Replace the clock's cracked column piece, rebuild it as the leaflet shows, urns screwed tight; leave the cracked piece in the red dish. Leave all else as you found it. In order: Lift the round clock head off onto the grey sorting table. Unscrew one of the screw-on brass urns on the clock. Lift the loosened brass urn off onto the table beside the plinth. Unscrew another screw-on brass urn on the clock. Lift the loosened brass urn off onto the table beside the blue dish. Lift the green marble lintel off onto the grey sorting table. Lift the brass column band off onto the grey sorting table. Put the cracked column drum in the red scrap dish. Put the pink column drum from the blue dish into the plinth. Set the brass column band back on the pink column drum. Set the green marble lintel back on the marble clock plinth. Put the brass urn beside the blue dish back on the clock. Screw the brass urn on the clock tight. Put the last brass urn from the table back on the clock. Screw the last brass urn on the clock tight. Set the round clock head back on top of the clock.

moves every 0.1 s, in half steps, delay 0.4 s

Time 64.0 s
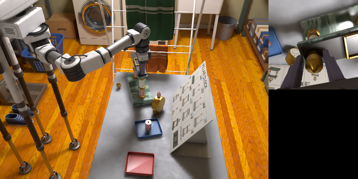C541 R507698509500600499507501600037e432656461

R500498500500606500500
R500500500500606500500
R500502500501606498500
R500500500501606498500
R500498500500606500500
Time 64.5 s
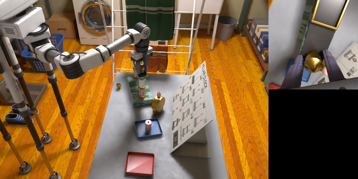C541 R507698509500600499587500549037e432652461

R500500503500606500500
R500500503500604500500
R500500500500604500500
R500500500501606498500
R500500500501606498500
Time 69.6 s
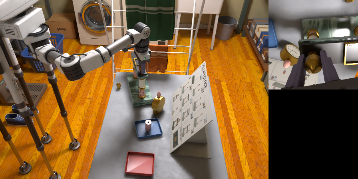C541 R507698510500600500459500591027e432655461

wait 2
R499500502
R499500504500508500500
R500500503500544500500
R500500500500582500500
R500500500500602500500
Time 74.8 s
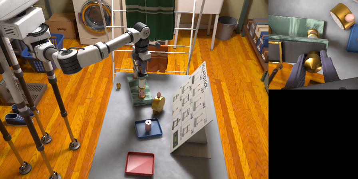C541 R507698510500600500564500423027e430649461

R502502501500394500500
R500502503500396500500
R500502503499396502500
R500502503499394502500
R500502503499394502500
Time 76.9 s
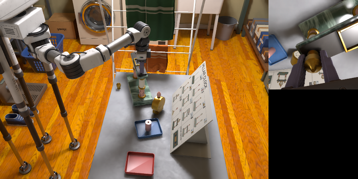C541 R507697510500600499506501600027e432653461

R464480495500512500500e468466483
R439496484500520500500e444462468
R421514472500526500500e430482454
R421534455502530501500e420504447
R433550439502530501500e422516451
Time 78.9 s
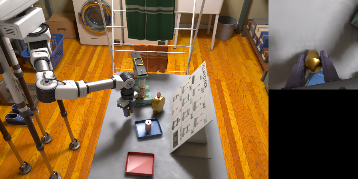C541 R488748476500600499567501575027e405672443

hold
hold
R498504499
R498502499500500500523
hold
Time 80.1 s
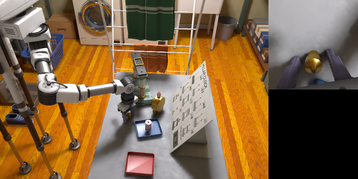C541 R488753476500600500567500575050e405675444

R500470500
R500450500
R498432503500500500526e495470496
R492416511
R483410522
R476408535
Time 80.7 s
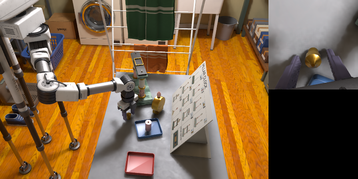C541 R488747476500600500567500575050e405671443

R474410543
R477414553
R481418561500502500500
R488424569500512500500
R495428572502524501500
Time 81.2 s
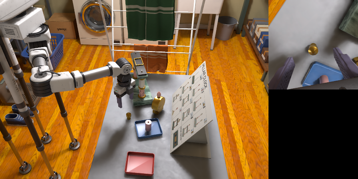C541 R483723483500600499567500575076e402659443

R510434576502532501500
R522442580502534501500
R537452581500534500500
R551462579500536500500
R560468576500536500500
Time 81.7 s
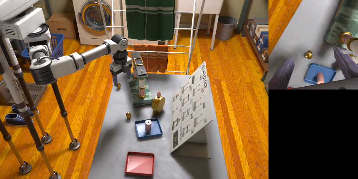C541 R481703501500600499577500563076e408647448

R563470573503534500500
R559468568501534498500
R551466562501530498500
R535472547500522500500
R518480529500514500500
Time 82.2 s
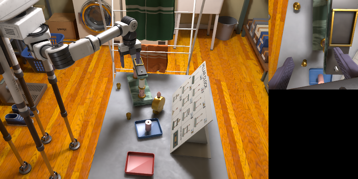C541 R495692522500600499594501535076e427638462

R506488512
hold
hold
hold
R500512500
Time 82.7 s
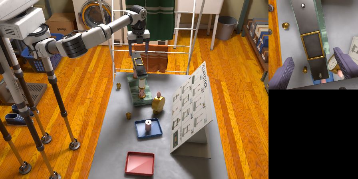C541 R503686532499600499599501517076e436635472

R498528499
R500546497
R500558497501500498500
R501564498
R500560500
R500548500
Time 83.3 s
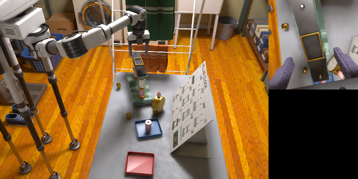C541 R503689532500600499598500517076e436637471

R500534500
R500518500
hold
hold
R500500500500500500460
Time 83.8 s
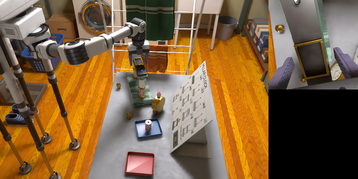C541 R503704532500600500598500517076e437643469

R500500500500500500460
R500500500500500500460
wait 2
R500500500500500500460
R500500500500500500460
R500500500500500500490
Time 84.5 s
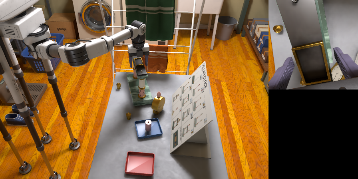C541 R503706532500600500598500517065e437644469

R500500500500500500490
R500500500500500500490
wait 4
R500494500
R500486500
R500470500
R500456500
R500448500
R500452500
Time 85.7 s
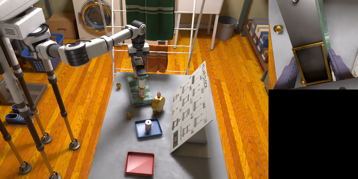C541 R503706532500600500598500518054e437643469

R499464502
R497476500
hold
R500494500
hold
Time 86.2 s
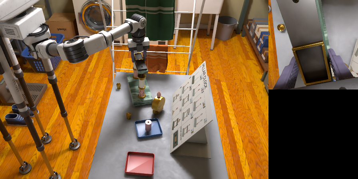C541 R503695532500600500598500517054e436639470

hold
R499486502500502500500
R502476507500506500500
R515476527500512500500
R529486547500518500500
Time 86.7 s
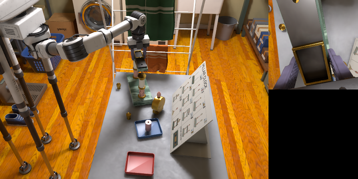C541 R503694532500600500598500517054e436638470

R548508559500526500500
R561532559500530500500
R566556545500532500500
R567570531501532498500
R565578514501532498500
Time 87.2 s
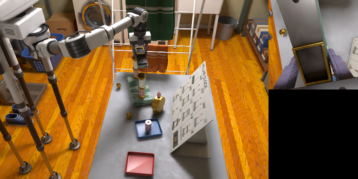C541 R507691539500600500600500506054e442637479

R562582502500532500500
R558586489500526500500
R555588481500518497500
R551588473500510497500
R547588471
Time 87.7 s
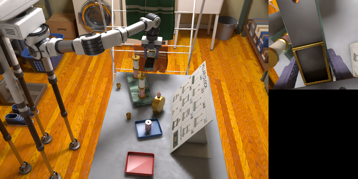C541 R525708548499600500597501477054e454648493

R543588467
R537586468500500500500
R525574474
R513560483
R504546491
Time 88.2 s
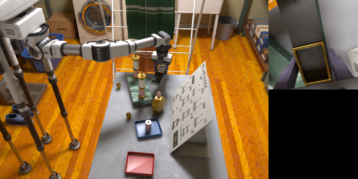C541 R539732542500600500594500465054e459664501

R501538496
R500528500
R500518500
R498506499
hold
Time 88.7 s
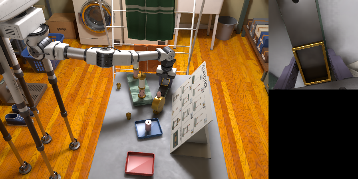C541 R544750537500600500594500465054e461674506

hold
R498502499
R498504499502500501522
hold
hold
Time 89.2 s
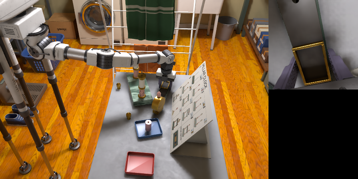C541 R544753537501600499594499465054e461675506

hold
R499502502
hold
hold
hold
R499488502
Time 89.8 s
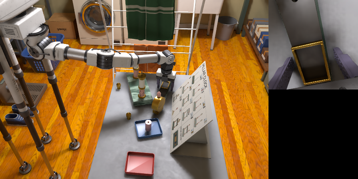C541 R544753537500600500594500465076e461675506

R499472502
R500452500501502498500
R497438498505504496490
R490422493514508495500
R481412485523510493500
R473406479527514488500
R467406475528514486500
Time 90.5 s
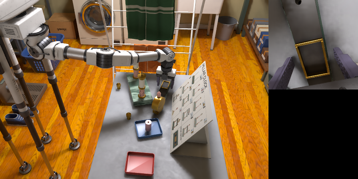C541 R544746538501600501593499464076e460670502

R462408471528514486500
R457412467528516486500
R452418461529516485500
R446426456529514485500
R438438450528514483500
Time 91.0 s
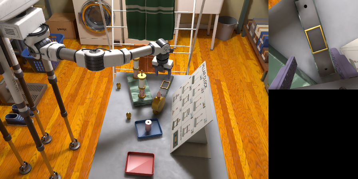C541 R537723533512597521589499454066e447659477

R432454443526516482500
R429478441526516482500
R429502438526514482500
R430528439525514481500
R437546444523514480500
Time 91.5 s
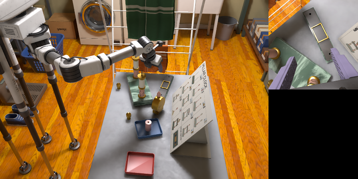C541 R522703521531586541581499442066e421658452

R445558453523514480500
R456560462521512483500
R471548473514508488500
R482532484509506492500
R492516491
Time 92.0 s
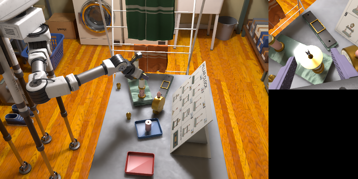C541 R504708506552568553572499431066e388677439

hold
R500500500
hold
R500500503
R505506506
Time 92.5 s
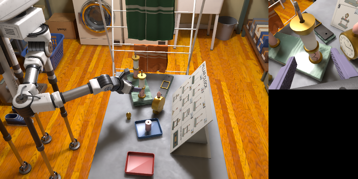C541 R498717501561557555568500426066e377688440

R509514512
R519526522
R527534531
R533532535
R533522535
R527512528
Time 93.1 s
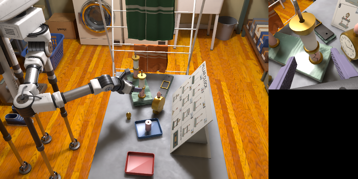C541 R499719503560557555568500426066e380689440

R519506517
hold
R503500502
hold
R500498500500500500460
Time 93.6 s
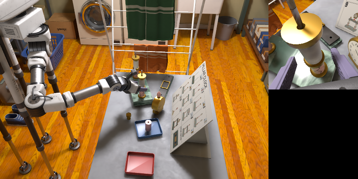C541 R507725511560558555568500426066e390690442

R500500500500500500460
R500500500500500500460
hold
R500500500500500500460
R500500500500500500460
R500500500500500500490
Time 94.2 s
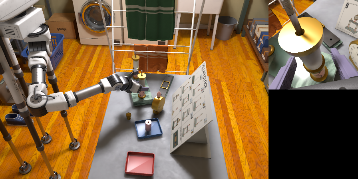C541 R508725512560557555568500426063e390690442

R500500500500500500490
R500500500500500500490
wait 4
R500490500
R500480500
R499460502
R499448502
R498442499
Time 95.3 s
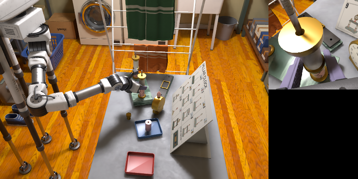C541 R508725512560558555568500426039e390690442

R500442500
R500442500
R499442502
R499442502
R500442500
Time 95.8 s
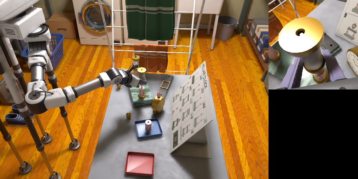C541 R508713512560558555568500426039e391683440

R498444499
R498446499
R499456502
R500470500
R500484500
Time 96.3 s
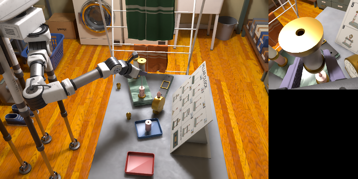C541 R508698512560558555568500426039e392675440

hold
hold
R497486500
R493476502501498498500
R480480507500496500500
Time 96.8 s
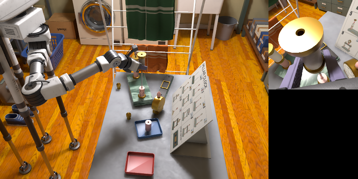C541 R508691512560558555568500426039e393672440

R466496512500494500500
R450526520500492500500
R440554522500488500500
R439576524500486500500
R443586522500486500500
R450592520500488500500
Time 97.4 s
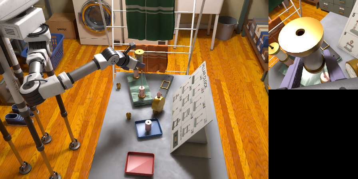C541 R503689514558558557570500429039e388672439

R454596518502488501500
R457598517502486501500
R461598515500486500500
R465600513500486500500
R469600511499486502500
